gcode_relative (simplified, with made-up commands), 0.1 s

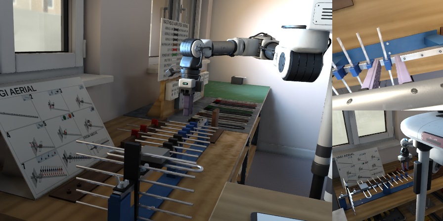R 586 -44 164, -1 0 -100, 0 -100 0, 29. Base. Camera 282 1065 410, 32 -92 -21, -94 -34 6

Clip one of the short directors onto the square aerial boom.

G91 G1 X23.4 Y-4.7 Z-2.5 A0.0 B0.0 C0.0 S28.8
